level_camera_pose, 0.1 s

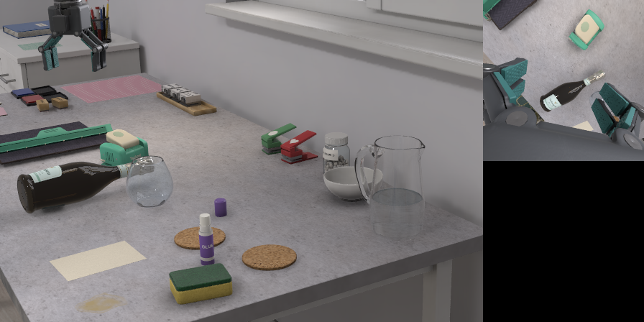R -402 362 1823, 0 100 0, 95 0 -30, 112. Camera 629, -1 31 95, 100 5 0
R399591706500600500595500470112

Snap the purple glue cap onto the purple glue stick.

R399591706500600500595500470098
